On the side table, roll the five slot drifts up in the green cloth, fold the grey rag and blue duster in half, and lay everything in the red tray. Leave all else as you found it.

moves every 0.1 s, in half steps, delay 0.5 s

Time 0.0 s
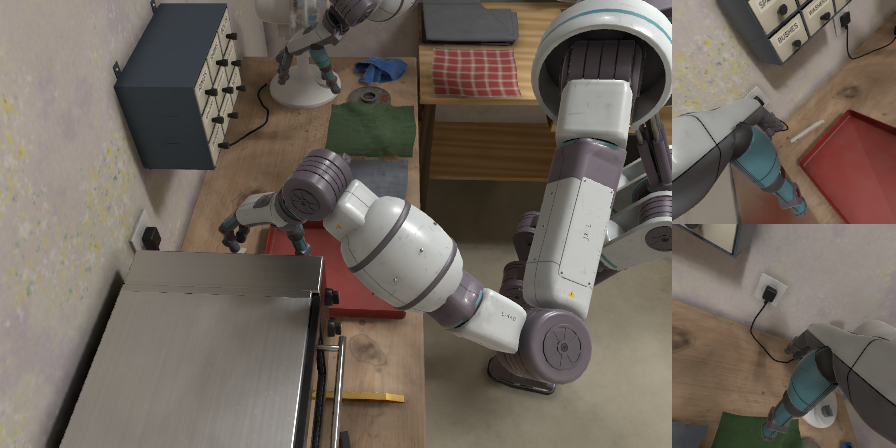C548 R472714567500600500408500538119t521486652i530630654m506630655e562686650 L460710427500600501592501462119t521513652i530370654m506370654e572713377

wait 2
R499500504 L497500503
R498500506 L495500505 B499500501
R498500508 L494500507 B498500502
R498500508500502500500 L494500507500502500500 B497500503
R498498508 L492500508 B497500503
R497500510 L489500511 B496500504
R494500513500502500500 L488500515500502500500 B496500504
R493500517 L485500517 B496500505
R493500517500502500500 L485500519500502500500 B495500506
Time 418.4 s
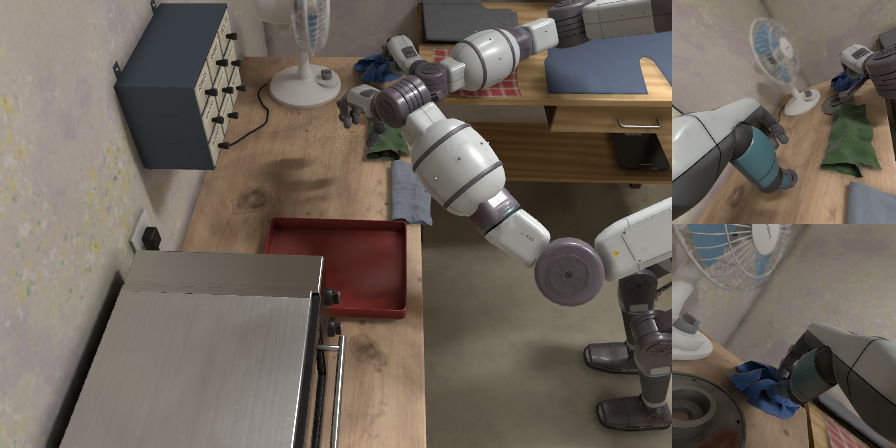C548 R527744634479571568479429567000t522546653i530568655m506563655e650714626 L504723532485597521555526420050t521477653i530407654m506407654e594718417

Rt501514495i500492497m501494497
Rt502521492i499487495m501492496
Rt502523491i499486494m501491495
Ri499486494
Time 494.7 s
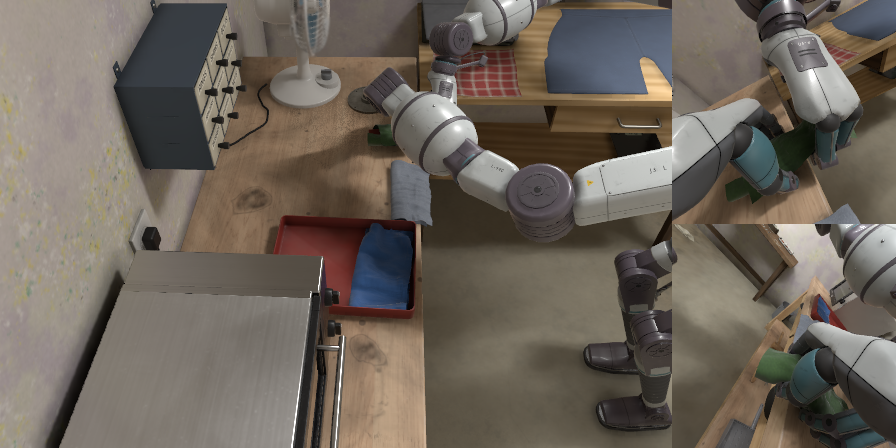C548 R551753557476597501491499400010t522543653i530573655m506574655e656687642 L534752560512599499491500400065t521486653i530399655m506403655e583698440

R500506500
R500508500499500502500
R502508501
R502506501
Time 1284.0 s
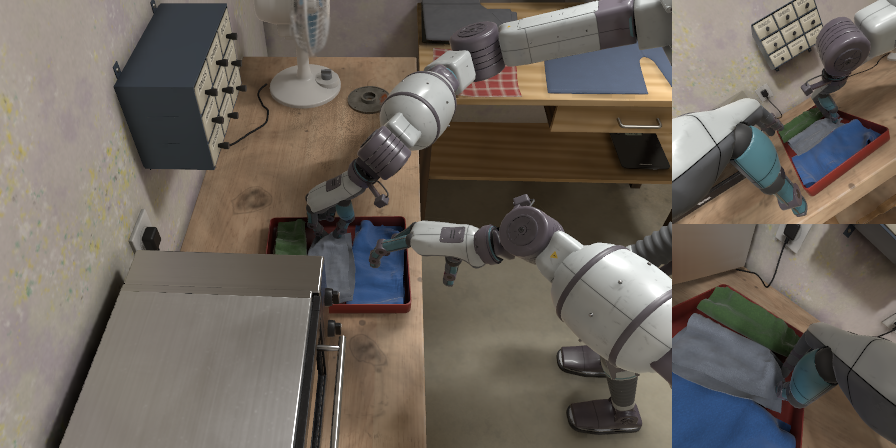C548 R484751475500600500400500508000t521543652i524574654m509554585e575700570 L525721427469594516592534479119t522514652i530372654m505370655e633671317

Rt501500500m500500501
hold
hold
Rm500500501
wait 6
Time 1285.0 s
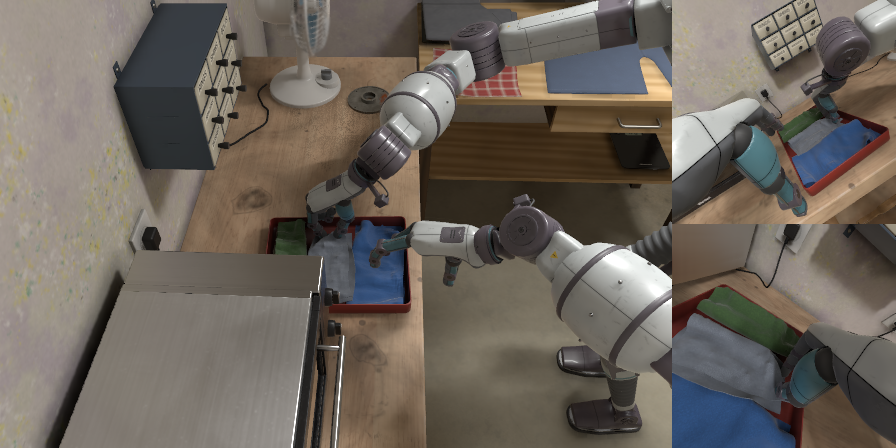C548 R484751475500600500400500508002t521542653i524575654m509554591e575700570 L525721427469594516592534479119t522514652i530372654m505370655e633671317

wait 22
Rt500498500i500502500
Rt500492501i499508501m500500501
Rt500486501i498513501
Rt500485500i498514500m500500502
Rt500486500i498512500
Rt500489500i499509500
Rt500491500i499507500
Rt500493500
hold
Rt501498500i500502500
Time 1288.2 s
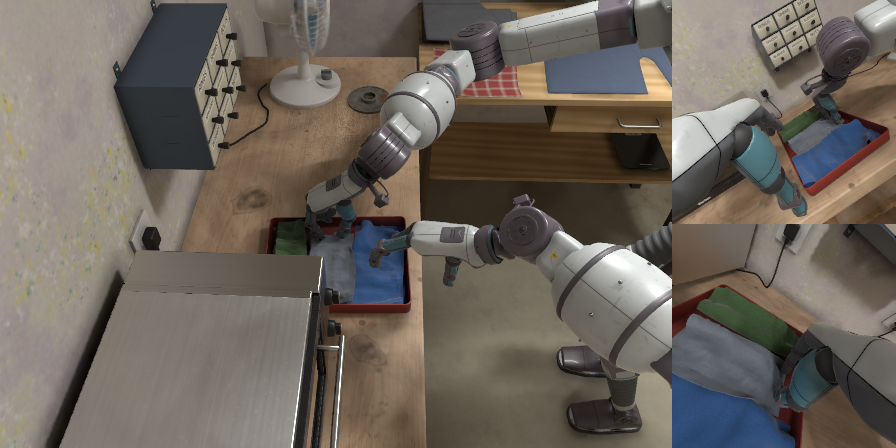C548 R484751475500600500400500508019t521531653i522587654m509554593e575700570 L525721427469594516592534479119t522514652i530372654m505370655e633671317

R502504501t501509500i501493500m500500497
R504504501t501517498i502485498m500499496
R504504501t502521496i503481496m500499496
R504504499t501514497i502487497m500500496
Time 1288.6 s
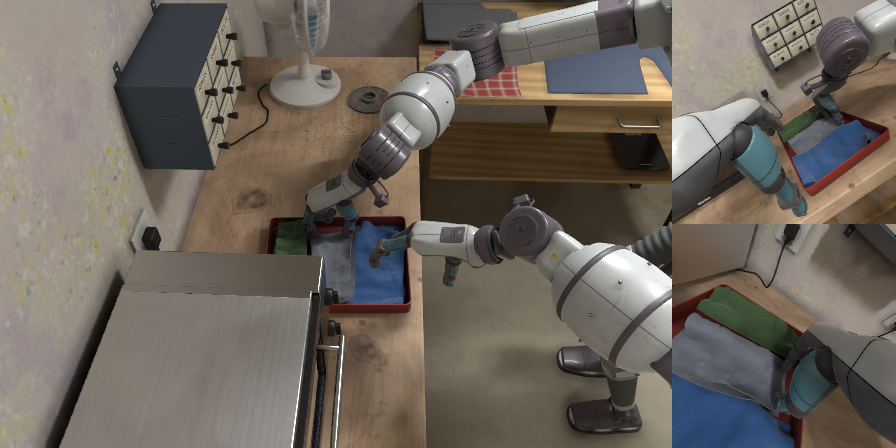C548 R484751475500600500400500508028t521524652i522592654m509554593e575700570 L525721427469594516592534479119t522514652i530372654m505370655e633671317

R506502500t500504500i500497500m500500496
R508500500t499496502i499504502m500500496
R508502500i499505502m500500496
R508504500t499496502i499504502m500500496
R506504500t499497502m500501497
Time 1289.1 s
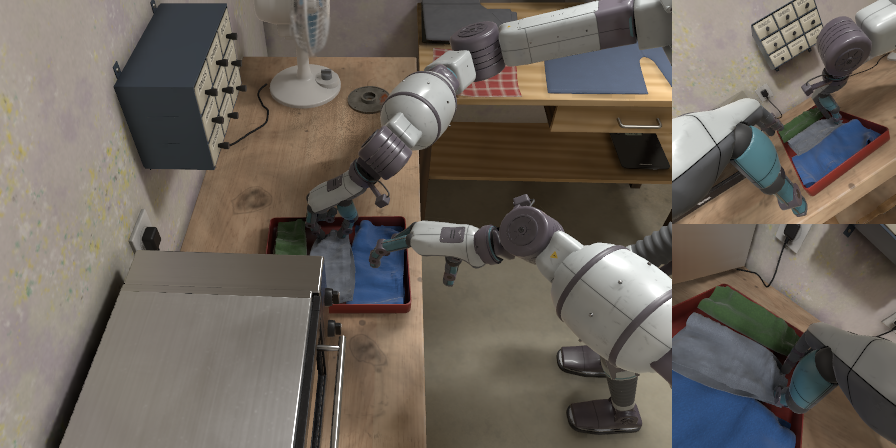C548 R485752475500600500400500508001t523542650i524575651m509553589e576700571 L525721427469594516592534479119t522514652i530372654m505370655e633671317

R504506499t500497501i500502501m500501500
R504506499t500498501m500501503
Rm500500504
R500506500t500498501m500500504
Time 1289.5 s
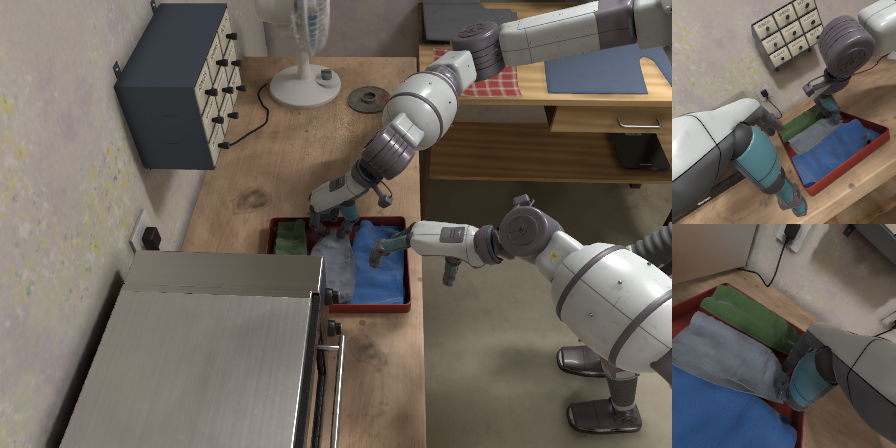C548 R487751475500600500400500508003t522542651i524577653m509554584e576700572 L525721427469594516592534479119t522514652i530372654m505370655e633671317

R500504500m500500504
hold
Rm499500503
Ri500501501
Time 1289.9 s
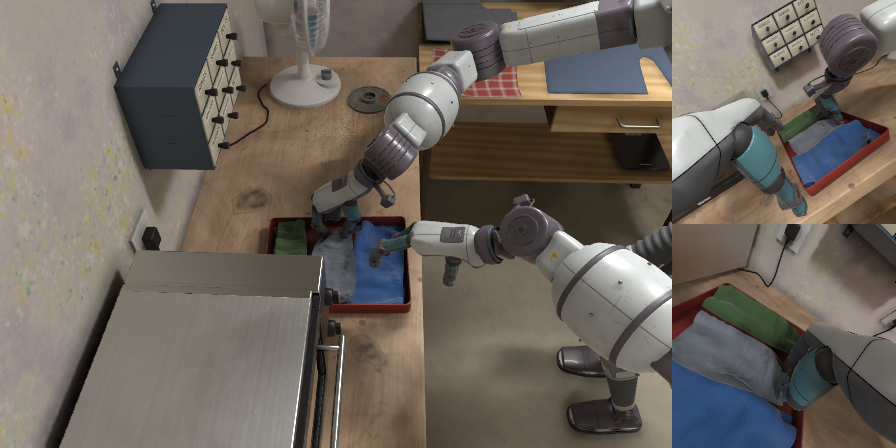C548 R488751475499600500400499508006t522540652i524580654m509555584e576701572 L525721427469594516592534479119t522514652i530372654m505370655e633671317

Rt500498501
Rm500500501
Rt500499500i499500500
hold
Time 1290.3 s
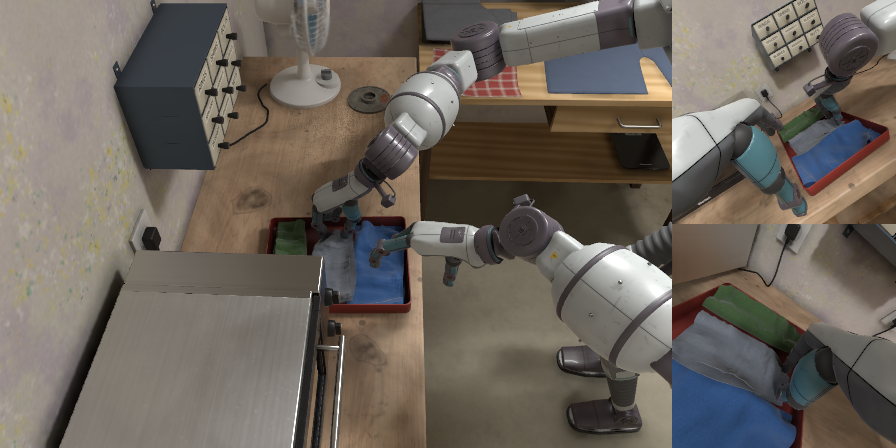C548 R488751475500600500400500508007t522540653i524580654m509554589e576701572 L525721427469594516592534479119t522514652i530372654m505370655e633671317

Ri500499500m500500501
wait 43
Rt500498500i500501500
Rt500493501i499506500m500500501
Rt500488501i498511500m500500502
Rt500487500i498511500
Rt500488500i499509500
Rt500491500i499506500
Rt500493500
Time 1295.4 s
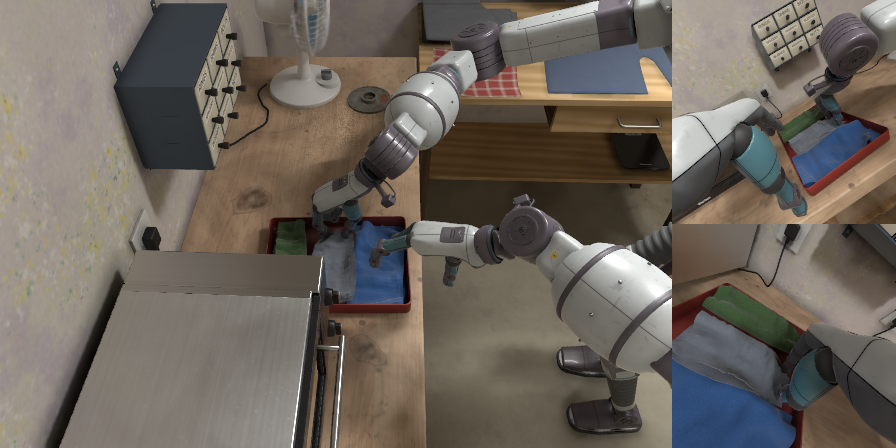C548 R488751475499600500400499508009t521537653i524580655m508554591e576701572 L525721427469594516592534479119t522514652i530372654m505370655e633671317

Ri499504500
hold
hold
R498502499t500502500i500498500m500500499
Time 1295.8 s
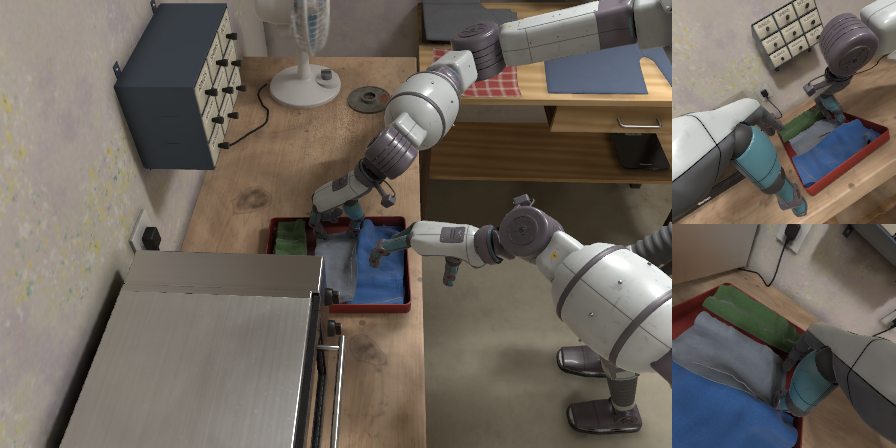C548 R488751475500600500400500508026t521526653i522591654m508554593e576701572 L525721427469594516592534479119t522514652i530372654m505370655e633671317

Rt501509499i501492499m500500497
Rt501515498i502486498m500499496
R498502499t501514498i502487498m500500496
R496502501t500506499i500494499m500500496
Rt500500501i500500501m500500496
Rt499497501i499503501m500500496
Rt499497501i499503501m500500496
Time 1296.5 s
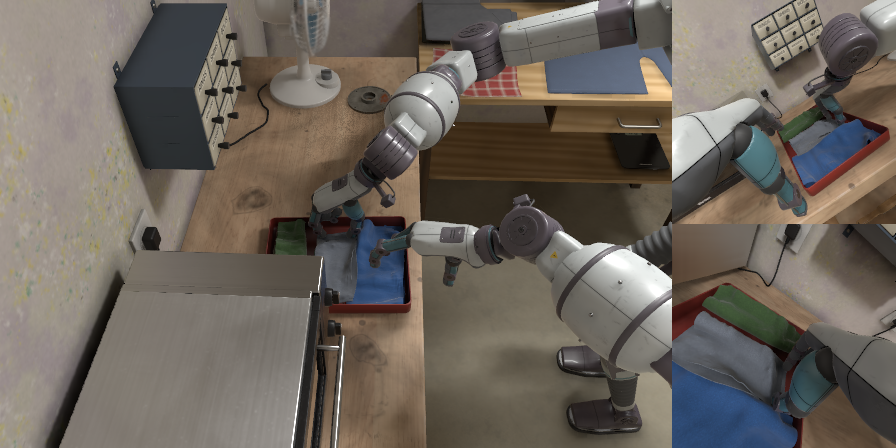C548 R488751475500600500400500508024t521527652i522589654m508554592e576701572 L525721427469594516592534479119t522514652i530372654m505370655e633671317

Rt500498501m500501497
R500504500t500498501i500502501m500501500
Rm500500503
R500502500t500498501m500500504
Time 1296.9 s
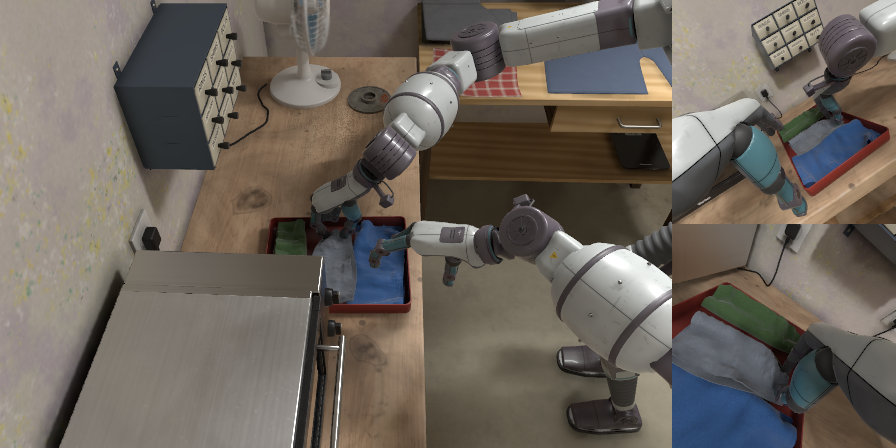C548 R487751475500600500400500508007t522538651i524578653m509554586e576701572 L525721427469594516592534479119t522514652i530372654m505370655e633671317

Rm500500504
Rm500500504
hold
Rm500500502
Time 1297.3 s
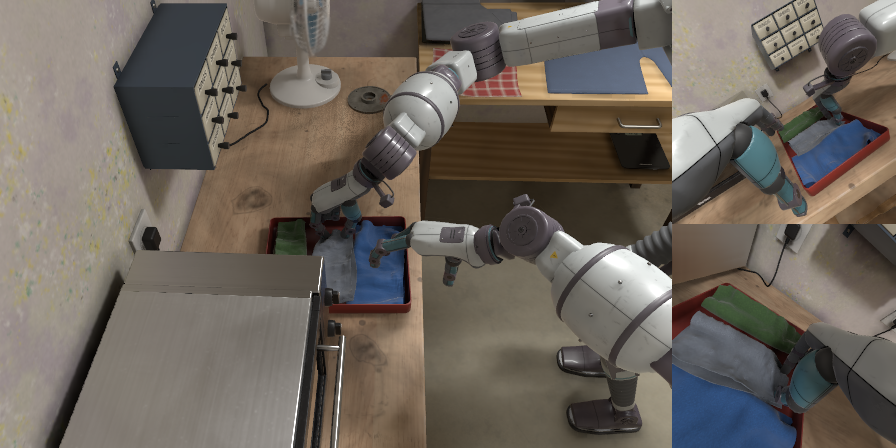C548 R487751475500600500400500508011t522536652i523581654m509555584e576701572 L525721427469594516592534479119t522514652i530372654m505370655e633671317

Ri499501500m500500502
hold
hold
hold
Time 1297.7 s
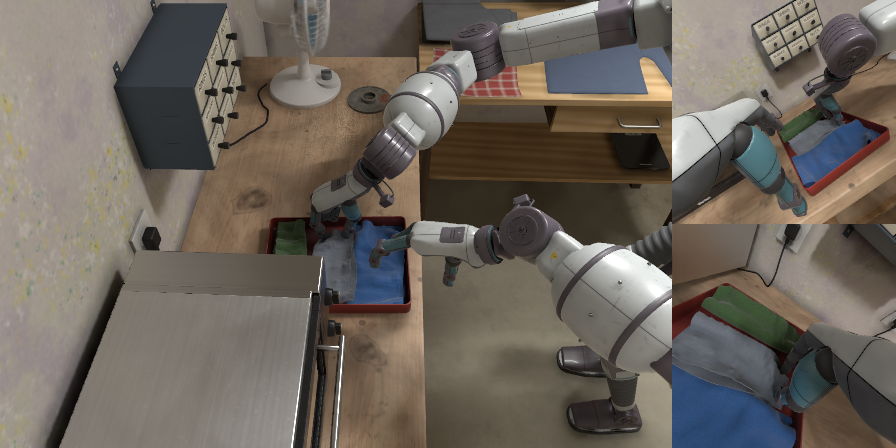C548 R487751475500600500400500508012t521535653i523581654m509554589e576700572 L525721427469594516592534479119t522514652i530372654m505370655e633671317

hold
hold
Rm500500501
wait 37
Rt499493500i503506500
hold
Ri503506500
Ri503508500
Ri503508501
Ri503507501
hold
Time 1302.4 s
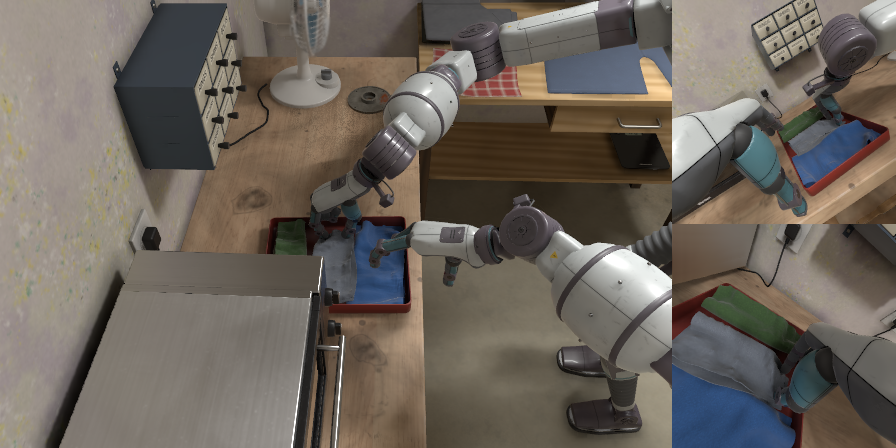C548 R487751475500600500400500508018t521531653i525586654m509554591e576700571 L525721427469594516592534479119t522514652i530372654m505370655e633671317

hold
hold
hold
hold
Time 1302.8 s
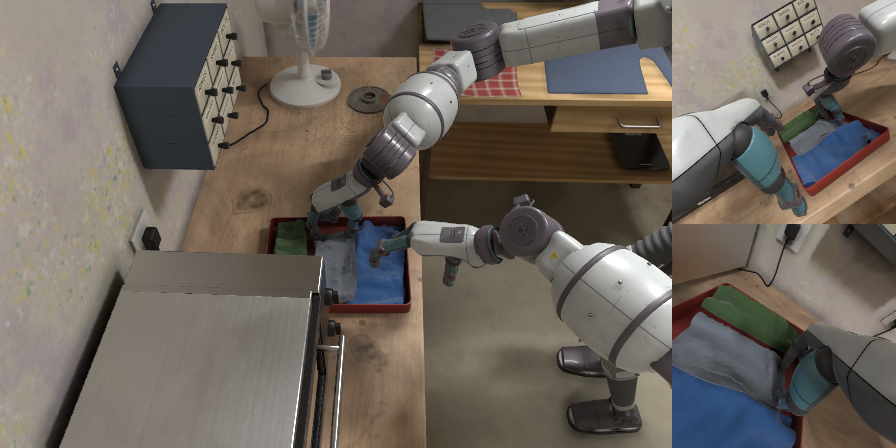C548 R487751475500600500400500508024t520529653i529594655m509554591e576700572 L525721427469594516592534479119t522514652i530372654m505370655e633671317

hold
R500502500
R498498499
R498496499
R500492500
R500484500
R500474500
R500472500
R500472500
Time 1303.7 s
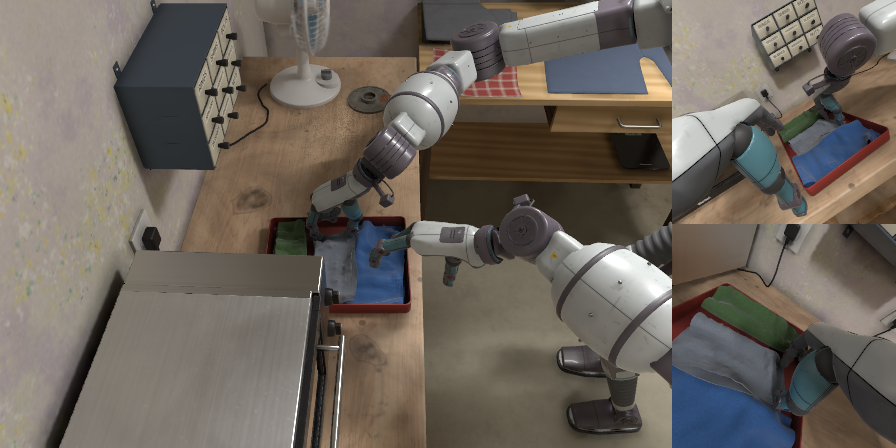C548 R487751475500600500400500508026t520529653i530596655m509554591e576700571 L525721427469594516592534479119t522514652i530372654m505370655e633671317

R500482500
hold
hold
R500500500
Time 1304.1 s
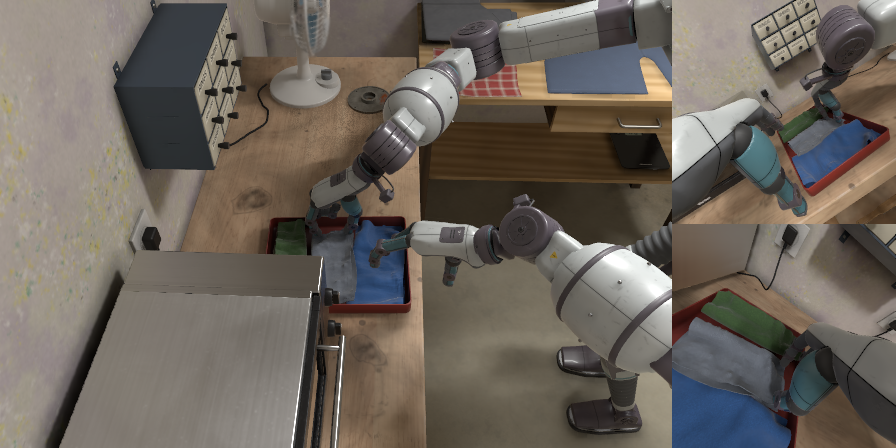C548 R487746475500600500400500508026t520528653i530596655m509554591e576699572 L525721427469594516592534479119t522514652i530372654m505370655e633671317

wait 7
R502492501t501492501i496500500m500500502
R505484504499498502500t501489501i493503500
R507472504501498504500t501487500i493506499
R511466507501498504500t500488500i495509500
R516456509500498506500t500488500i498511500
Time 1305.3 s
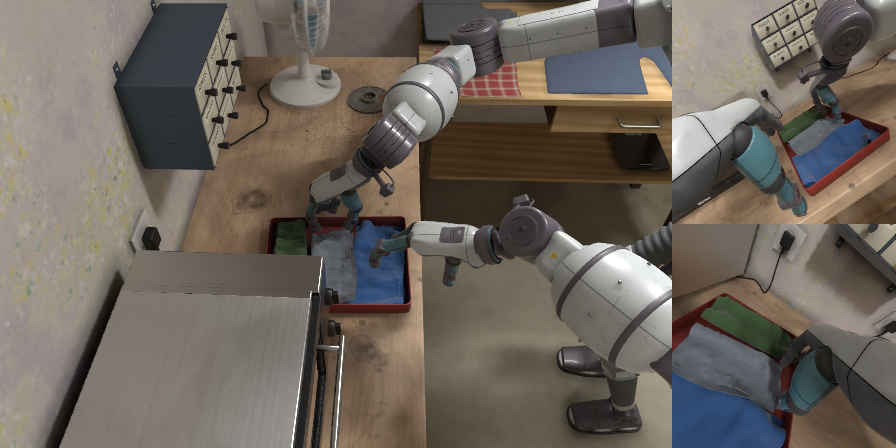C548 R487744475500600500400500508026t520528653i530596655m509554591e575698572 L525721427469594516592534479119t522514652i530372654m505370655e633671317

R523454515500496506500t500488500i499511500
R532456519500496508500t500488500i500511500e510484540
R539464525498494508500t500489500i500510500e516486548
R544474529498494508500t500489500i500510500e523496554
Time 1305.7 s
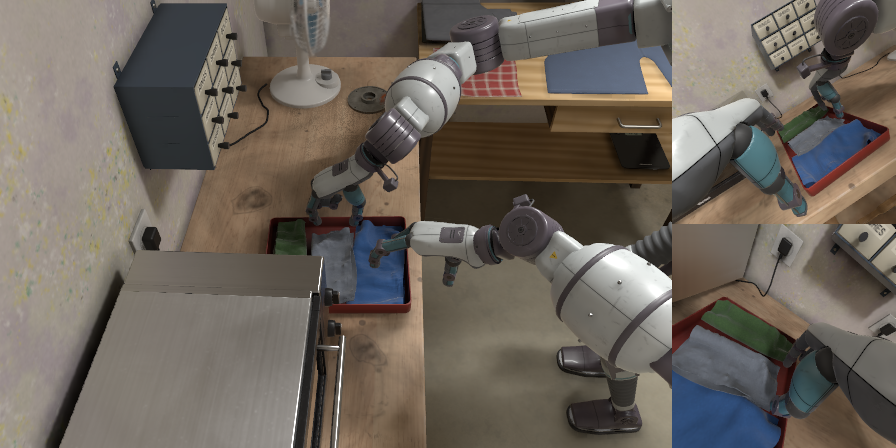C548 R488739476497600500400497507043t521515653i522602655m509554593e575696574 L525721427469594516592534479119t522514652i530372654m505370655e633671317

R547480532497494510500t500490499i500510499e528502555
R549486532497494510500t501490498i501509498e532504556
R549488532497494510500e534504557
R549492532498494508500t500496499e533504553
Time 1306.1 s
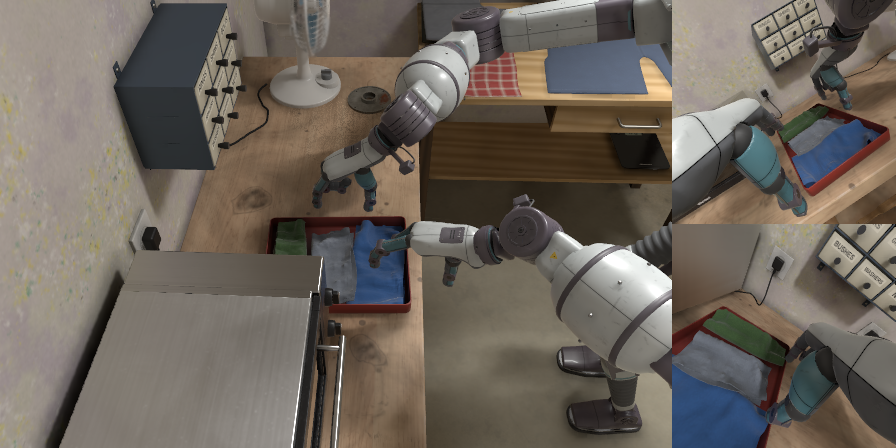C548 R495730480491600500400491504065t521500654i521617655m509554593e578694582 L525721427469594516592534479119t522514652i530372654m505370655e633671317

R549492532496494507500e535504553
R549488534496496507500e538502552
R549490534498496508500e540502550
R549490532498494508500e540500550
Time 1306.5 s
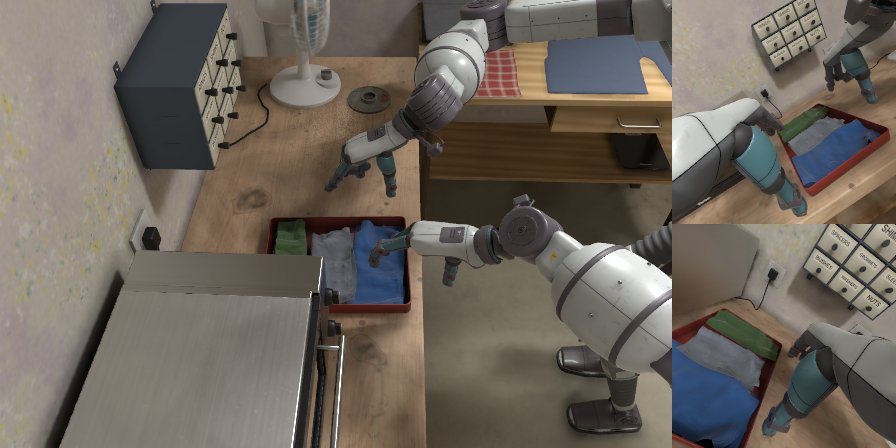C548 R505726486483599497401483500083t522488652i522628653m509554593e585694594 L525721427469594516592534479119t522514652i530372654m505370655e633671317

R549492532497494510500e542500551
R551492533497494510500
R549488534498496508500
R542492530498496506500
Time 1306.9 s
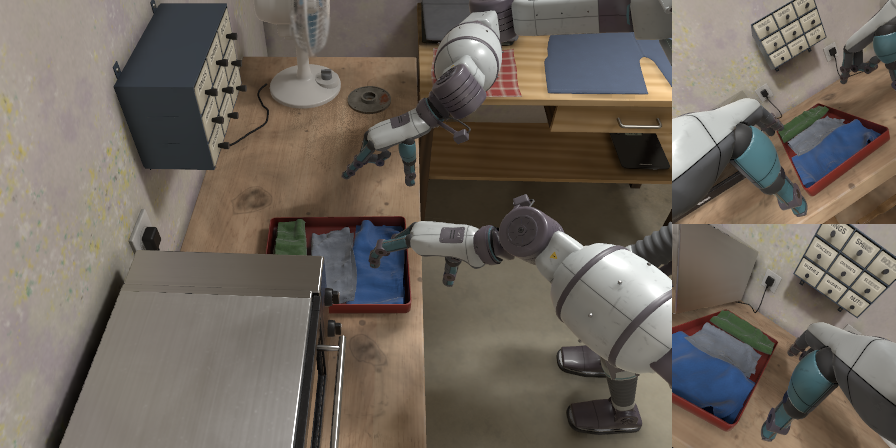C548 R515724493477597495403477497085t521486652i522629653m509554593e593695606 L525721427469594516592534479119t522514652i530372654m505370655e633671317

R534494522498496506500
R527496516499496504500
R517496513499498504500
R509498506
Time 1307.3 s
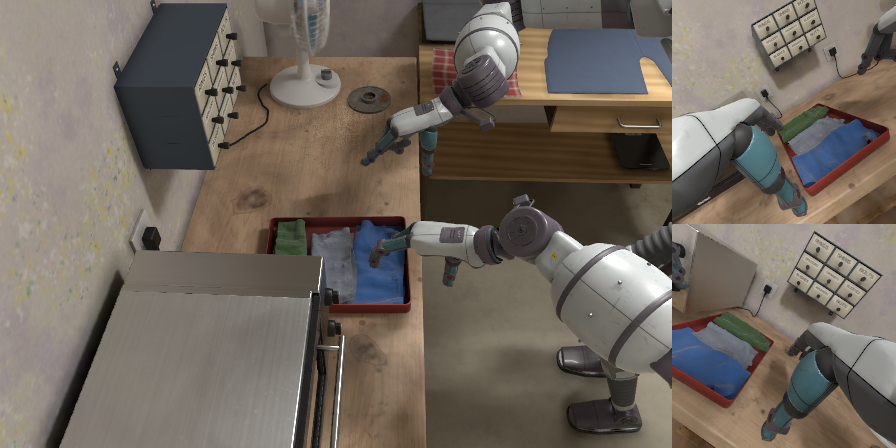C548 R525721500470595492405470493085t521486652i522629653m509554593e602695616 L525721427469594516592534479119t522514652i530372654m505370655e633671317

hold
hold
hold
R500500500
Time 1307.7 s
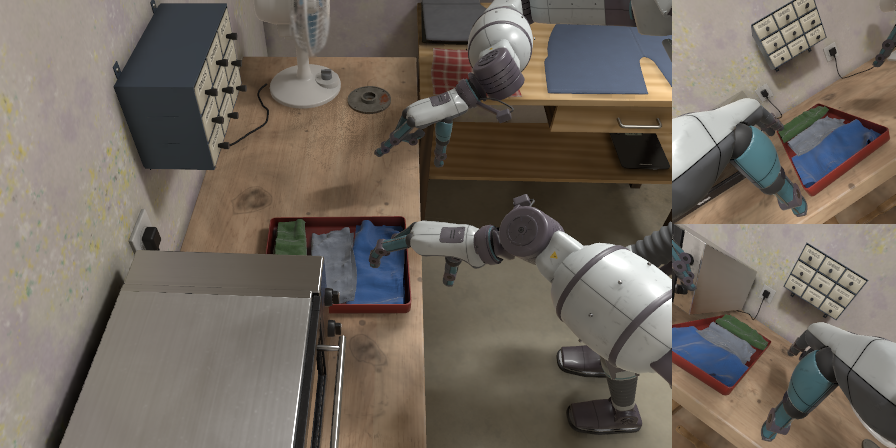C548 R531720504467594490406466491085t521486652i522629653m509554593e609695622 L525721427469594516592534479119t522514652i530372654m505370655e633671317

hold
hold
hold
hold
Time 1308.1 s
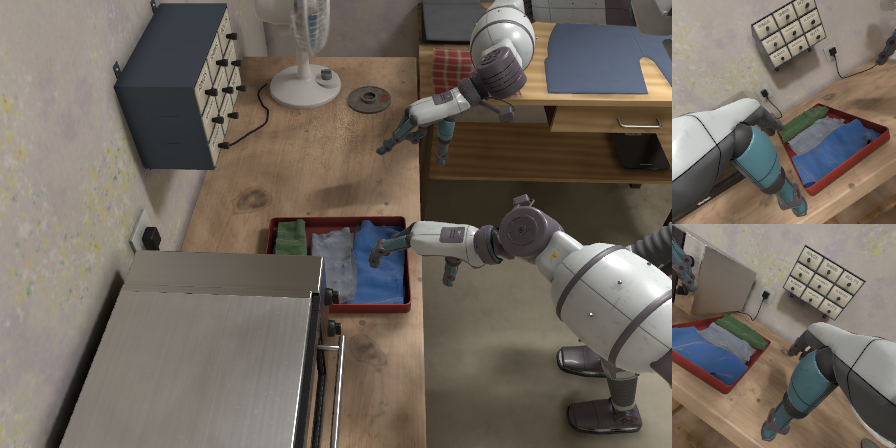C548 R531720504466594490406466491085t521486652i522629653m509554593e609695622 L525721427469594516592534479119t522514652i530372654m505370655e633671317

hold
hold
hold
hold
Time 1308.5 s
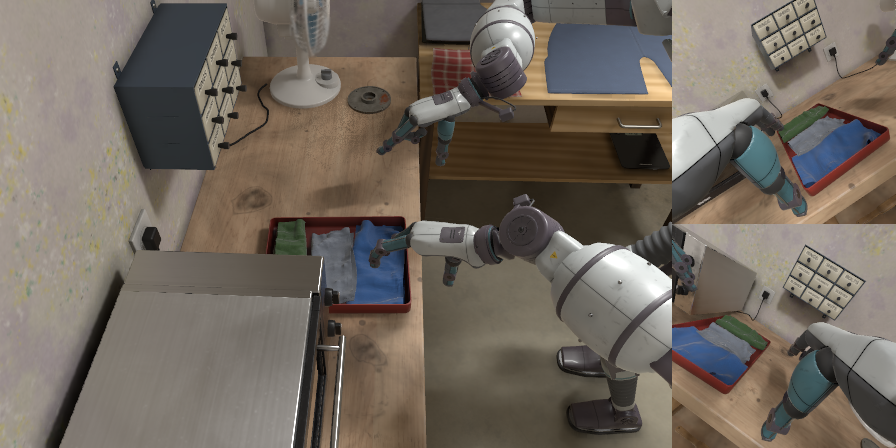C548 R531720504466594490406466491085t521486652i522629653m509554593e609695622 L525721427469594516592534479119t522514652i530372654m505370655e633671317

done
